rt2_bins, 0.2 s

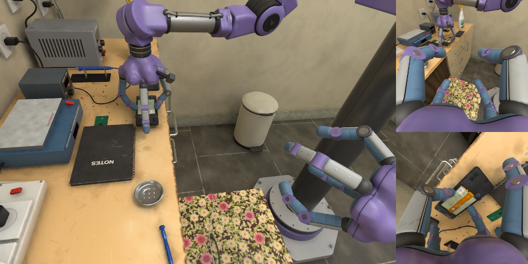R 684 -390 788, 0 0 -100, 93 -38 0, 51, tips 0 -36 179, 120 0 175, 0 35 179, -125 0 173. L 555 97 939, 0 -96 -28, -71 -20 68, 105, tips 0 63 179, 63 0 179, 0 -62 179, -62 0 179. Camera 903 209 1264, -44 -58 -68, -84 54 8

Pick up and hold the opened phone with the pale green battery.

0 128 128 129 128 128 128 207 128 128 128 127 128 128 128 128 128 129 128 129 128 128 128 128 128 128 118 128 128 128 128 128 128 128 128 128 128 128 128
